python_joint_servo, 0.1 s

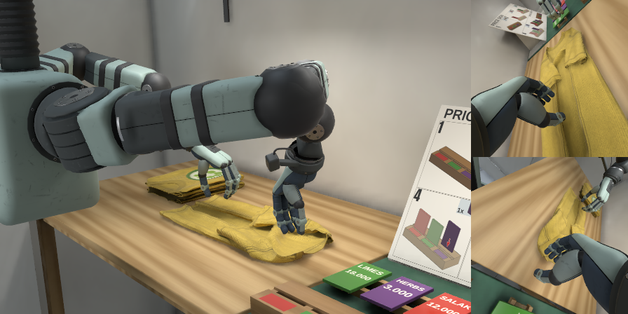R joints 108 62 75 114 67 -19 -116, 414 -240 84, -3 -24 -97, 15 96 -24, 34, tips 13 16 104, 18 63 105, 3 63 105, -10 63 102. L joints 105 45 66 114 36 1 -82, 472 89 63, 1 -2 -100, -51 86 -2, 34, tips 12 -16 105, 18 -63 105, 3 -63 105, -11 -63 102. Torso joints 676. Base. Camera -253 -1053 465, 55 80 -23, 82 -57 -5
right.servo_j([1.880, 1.082, 1.317, 1.984, 1.161, -0.325, -2.016])
right.gripper.move(0.034)
right.move_thumb(0.013, 0.016, 0.104)
right.move_index(0.018, 0.063, 0.105)
right.move_middle(0.003, 0.063, 0.105)
right.move_ring(-0.010, 0.063, 0.102)
left.servo_j([1.828, 0.790, 1.158, 1.981, 0.627, 0.022, -1.430])
left.gripper.move(0.034)
left.move_thumb(0.012, -0.016, 0.105)
left.move_index(0.018, -0.063, 0.105)
left.move_middle(0.003, -0.063, 0.105)
left.move_ring(-0.011, -0.063, 0.102)
torso.move(0.676)
base.move(0.000, 0.000, 0.000)

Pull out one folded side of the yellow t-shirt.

right.servo_j([1.872, 1.015, 1.314, 1.941, 1.144, -0.337, -2.025])
right.move_index(0.017, 0.063, 0.105)
right.move_ring(-0.011, 0.063, 0.102)
left.servo_j([1.829, 0.791, 1.158, 1.984, 0.628, 0.023, -1.430])
left.move_thumb(0.012, -0.015, 0.105)
left.move_ring(-0.010, -0.063, 0.102)
base.move(-0.004, 0.000, -0.032)
